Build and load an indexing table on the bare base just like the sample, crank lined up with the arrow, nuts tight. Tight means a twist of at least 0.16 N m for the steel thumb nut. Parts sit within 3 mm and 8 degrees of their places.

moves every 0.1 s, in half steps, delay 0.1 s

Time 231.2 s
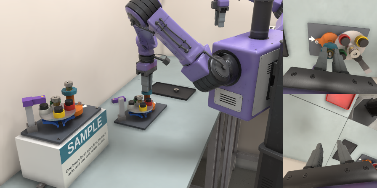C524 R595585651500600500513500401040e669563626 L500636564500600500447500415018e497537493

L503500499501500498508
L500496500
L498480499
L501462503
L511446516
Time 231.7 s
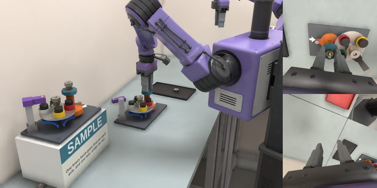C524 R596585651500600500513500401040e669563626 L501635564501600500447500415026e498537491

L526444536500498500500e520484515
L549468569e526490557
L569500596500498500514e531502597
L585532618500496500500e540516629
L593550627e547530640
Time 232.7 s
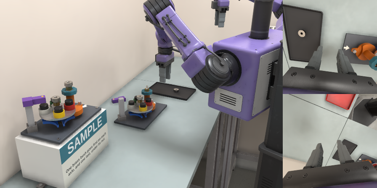C524 R596585651500600500513500401040e669563626 L526640601501600499450499413040e515547531

L581564606502498501500e569588590
L557560576e551574563
L534552545
L515536520
hold
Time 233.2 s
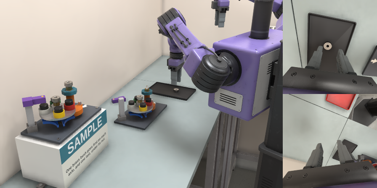C524 R596585651500600500513500401040e669563626 L539651618500600499451499413040e524561544

hold
hold
L500502500
hold
L498510499
L498528499502498501500
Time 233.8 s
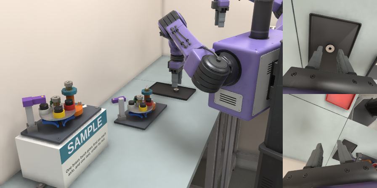C524 R596585651500600500513500401040e669563626 L539653618500600500451500413040e525561544

L498542499
L500550500e489536509
L500544500e485536506
hold
hold
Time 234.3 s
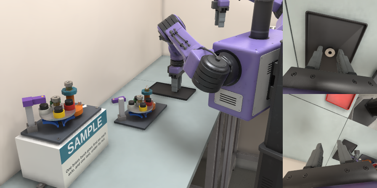C524 R596585651500600500513500401040e669563626 L539661618500600500452500412040e523567546

hold
L500500500500500500475
hold
hold
hold
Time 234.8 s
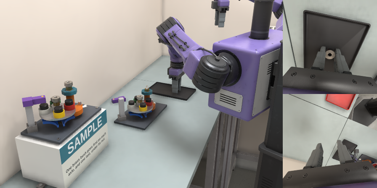C524 R596585651500600500513500401040e669563626 L539662618500600500452500412026e523567546

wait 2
L497482497
L492464491500496500500
L476442469500488500500
L459430440500480500500
L438424412498472499500e448404426
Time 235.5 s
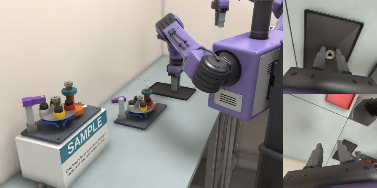C524 R596585651500600500513500401040e669563626 L536655615500600501456501410026e520560542

L424422393498464499500e442400407
L417424382498460499500e444404395
L414424377498458499500e451410385
L415424375498458499500e460418377
L415424375498458499500e466428371
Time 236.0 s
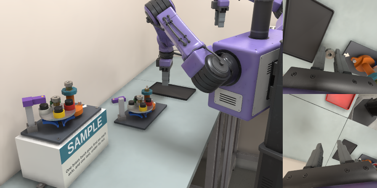C524 R596585651500600500513500401040e669563626 L520640593500600501481501402026e510541521

L415426375498458499500e473436369
L416428378498458499500e480448369
L424440387496462499500
L435456403496468499500
L453484430498476499500
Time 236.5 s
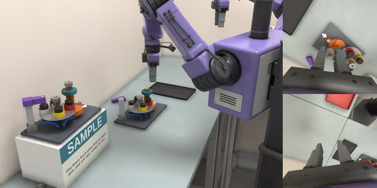C524 R596585651500600500513500401040e669563626 L505626570500600501508501400026e506530496

L470506457498484499500
L484514478
hold
hold
hold
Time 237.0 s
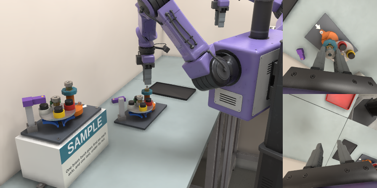C524 R596585651500600500513500401040e669563626 L501627564500600500515500401026e506530492

hold
L500502500
L498506499
L498510499499500502500
L498512499
L500512500
L500512500
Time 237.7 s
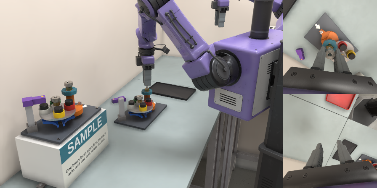C524 R596585651500600500513500401040e669563626 L501629564500600500515500401026e506530493

L500512500
L500514500
L500514500
L500512500
L500510500
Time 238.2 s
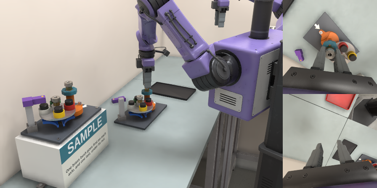C524 R596585651500600500513500401040e669563626 L501632564500600500515500401026e505530494

hold
hold
hold
hold
L500502500500544500500e473520487
L500502500500588500500
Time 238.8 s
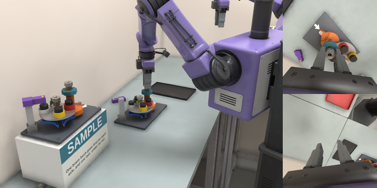C524 R596585651500600500513500401040e669563626 L501632564500600500514500401026e505531494

L500502500500624500500e440548472
L500502500500638500500
L500502500500644500500e441558474
L500502500500644500500
L500502500498644499500
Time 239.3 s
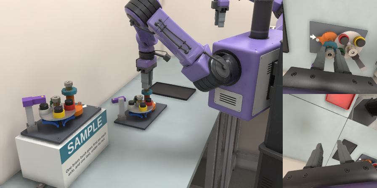C524 R596585651500600500513500401040e669563626 L501632564499600500436500423026e494541489

L500502500498644499500e457556484
L500502500500646500500
L500502500500646500500
L500502500500644500500e468554489
L500502500500644500500
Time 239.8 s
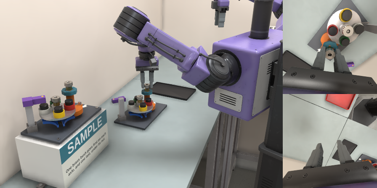C524 R596585651500600500513500401040e669563626 L500632564500600500401500512026e486551486

L500502500500644500500
L500502500500644500500e477548493
L500502500500644500500
L500502500500644500500
L500502500500644500500e484544497
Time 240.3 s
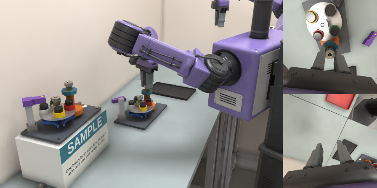C524 R596585651500600500513500401040e669563626 L500632564500600500455500589026e482560484

L500504500500644500500
L500504500500644500500
L500504500500644500500e488538498
L500504500500644500500
L500504500500644500500e488542498
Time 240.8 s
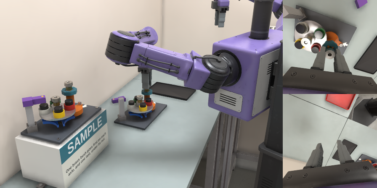C524 R596585651500600500513500401040e669563626 L500633564500600500550500587026e479567484

L501504498500644500500
L501504498500638500500
L501504498500600500500
L501504498500558500510
L501504498500524500507
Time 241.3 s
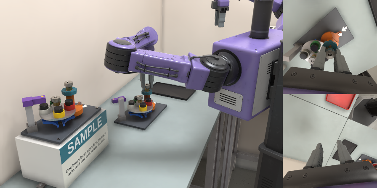C524 R596585651500600500513500401040e669563626 L500633564500600500599500517026e478573483

L500502500
hold
L500498500500494500500
L500498500500456500500e502494501
L500500500500414500500
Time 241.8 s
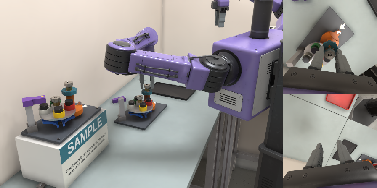C524 R596585651500600500513500401040e669563626 L500633564500600500599500513033e478573483

L500500500500382500500
L500500500500366500500e506472500
L500498500500360500500
L500500500500358500500
L500500500500358500500e510468503
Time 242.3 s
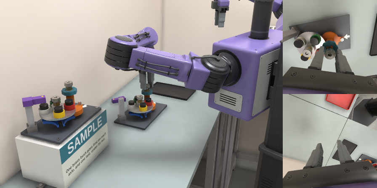C524 R596585651500600500513500401040e669563626 L500633564500600500559500581033e479567484

L500500500500358500500
L500498500500358500500
L500498500500358500500e515460505
L500500500500358500500
L501500498500358500500e517462506
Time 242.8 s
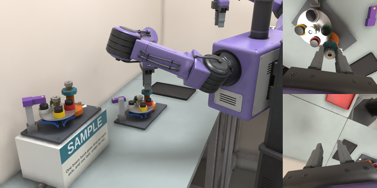C524 R596585651500600500513500401040e669563626 L501633564500600500466500594033e482559484

L501500498500358500500
L500500500500358500500
L500500500500358500500e524456510
L500498500500358500500
L498498499500358500500e528456511
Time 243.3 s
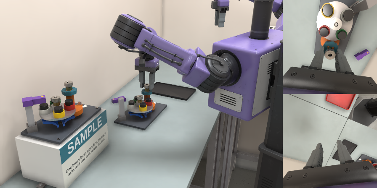C524 R596585651500600500513500401040e669563626 L501633564500600500403500524033e486551486

L498498499500360500500
L500500500500360500500e535452516
L500500500500358500500
L500500500500358500500e542450518
L500498500500358500500
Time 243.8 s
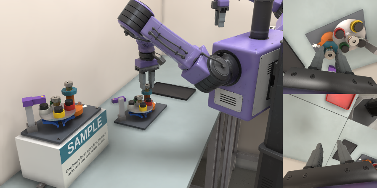C524 R596585651500600500513500401040e669563626 L501633564500600500426500433033e494541489

L498498499500358500500e551450523
L498498499502358501500
L498500499502358501500e558454528
L500500500502358501500
L500500500500358500500e565460534
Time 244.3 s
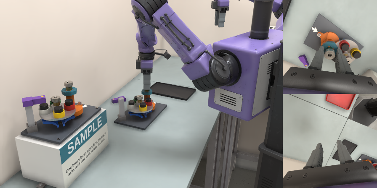C524 R596585651500600500513500401040e669563626 L501633564500600500515500401033e505531495

L500498500500366500500
L498498499500402500500
L498498499500444500483
hold
hold
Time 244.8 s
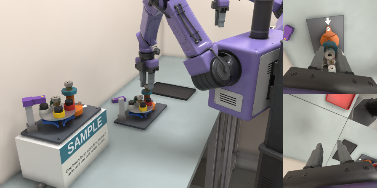C524 R596585651500600500513500401040e669563626 L500633564500600500576500435026e514526500

hold
hold
hold
L500500500500546500500e473512485
L500500500500592500500
L500502500500628500500e433536466
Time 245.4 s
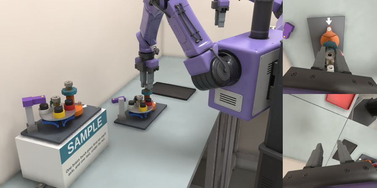C524 R596585651500600500513500401040e669563626 L500633564500600500570500428026e511527498

L500502500500642500500
L500502500500646500500e428548464
L500502500500646500500
L500502500501646498500e435556468
L500502500498646499500
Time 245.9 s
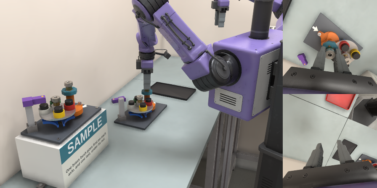C524 R596585651500600500513500401040e669563626 L500633564499600500480500402026e498536491

L500502500498648499500e445560476
L500502500500648500500
L500502500500648500500
L500502500500646500500e459556482
L500502500500646500500
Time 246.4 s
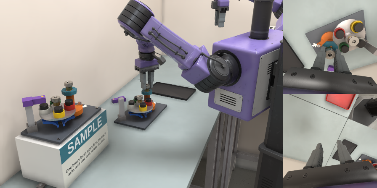C524 R596585651500600500513500401040e669563626 L500633564500600500406500465026e489547487

L500502500500646500500e466554487
L500502500500648500500
L500502500500648500500e473550491
L500502500500648500500
L500502500500646500500e478548495
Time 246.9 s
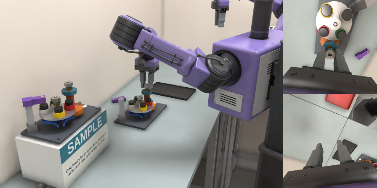C524 R596585651500600500513500401040e669563626 L500633564500600500421500562026e483557485

L500502500500646500500
L500502500500646500500
L500502500500648500500e486542498
L500502500499648502500
L500502500500648500500e488542498
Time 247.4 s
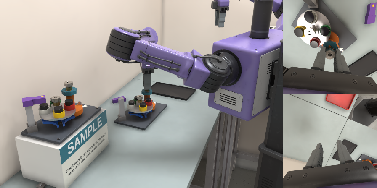C524 R596585651500600500513500401040e669563626 L500633564500600500511500599026e480565484

L500502500500648500500
L500502500500648500500
L500502500500640500500e492534499
L500502500500602500500
L500502500500558500510
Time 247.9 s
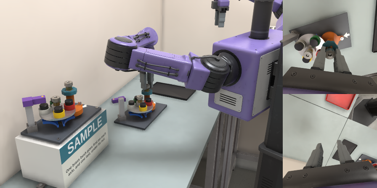C524 R596585651500600500513500401040e669563626 L500633564500600500589500545026e478572483

L500502500500524500507
hold
hold
L500498500500492500500
L501498498500456500500
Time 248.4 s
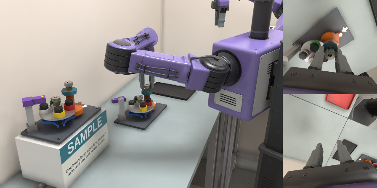C524 R596585651500600500513500401040e669563626 L500633564500600500596500529033e478572483

L500500500500414500500e504482501
L500500500500382500500
L500500500500366500500
L500498500500360500500e510468503
L500500500500358500500
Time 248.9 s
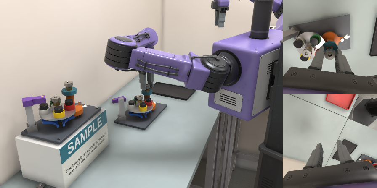C524 R596585651500600500513500401040e669563626 L500633564500600500559500581033e479567483

L502500501500358500500
L500500500500358500500e511464504
L501498498500358500500
L501498498500358500500e513466504
L500500500500358500500
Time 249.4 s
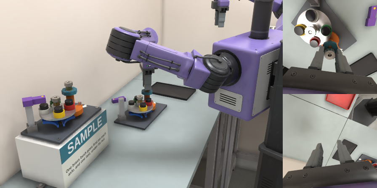C524 R596585651500600500513500401040e669563626 L501633564500600500466500594033e482560484

L500500500500358500500
L500500500500360500500e522456509
L500498500500360500500
L500500500500358500500e524456510
L498498499500358500500
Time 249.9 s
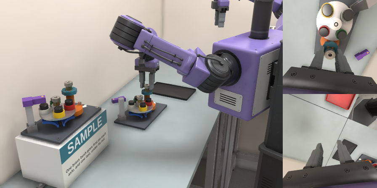C524 R596585651500600500513500401040e669563626 L501633564500600500403500524033e486551486

L498500499500358500500e530454512
L500500500500358500500
L500500500500358500500e539450517
L500498500500358500500
L500498500500358500500e544450519
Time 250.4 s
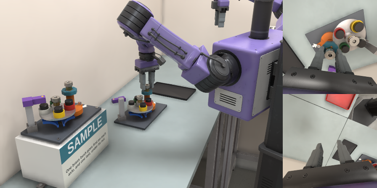C524 R596585651500600500513500401040e669563626 L501634564500600500426500433033e493541490

L500498500502358501500
L499500497502358501500
L499500497502358501500e559452526
L498500499500358500500
L500498500500360500500e563460531
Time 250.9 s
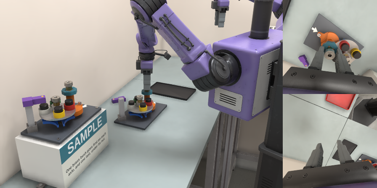C524 R596585651500600500513500401040e669563626 L501633564500600500515500401033e504531495

L499498502500360500500
L500498500502366501500e565468532
L500500500502402501500
L500500500502444501483
hold
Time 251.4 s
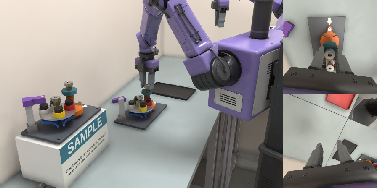C524 R596585651500600500513500401040e669563626 L501633564500600500585500447033e515526500

L498500499
hold
hold
hold
L501500498500546500500
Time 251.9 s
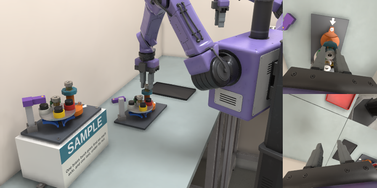C524 R596585651500600500513500401040e669563626 L500633564500600500588500452026e516525501

L501500498498594499500e451522476
L501500498498632499500
L501500498500646500500e424542462
L500500500500650500500
L500500500500650500500e426554463
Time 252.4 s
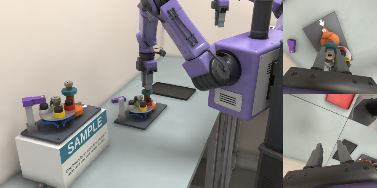C524 R596585651500600500513500401040e669563626 L501633564499600500527500404026e505531495

L500500500499652497500
L500500500499652497500
L500500500499652497500e442560472
L500500500500650500500
L500500500500650500500e451560477
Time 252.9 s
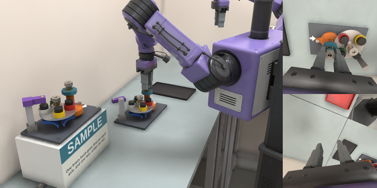C524 R596585651500600500513500401040e669563626 L500633564500600500430500428026e493542489

L500500500500650500500
L500500500500652500500
L500500500500652500500e467554485
L500500500500652500500
L500500500500652500500e472554489
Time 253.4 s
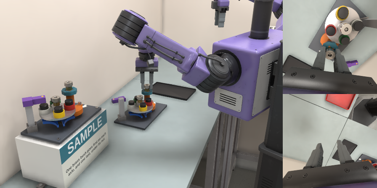C524 R596585651500600500513500401040e669563626 L500633564500600500403500524026e485553486

L500500500500652500500
L500500500500650500500
L500500500500650500500e481546494
L500500500500652500500
L500500500500652500500
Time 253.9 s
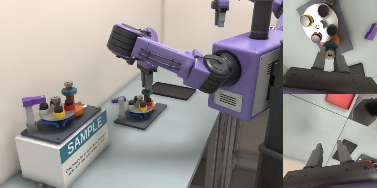C524 R596585651500600500513500401040e669563626 L500634564500600500472500596026e481562484

L500500500500652500500e486542498
L500500500500652500500
L500500500500652500500
L500500500500652500500e490538499
L500500500500644500500
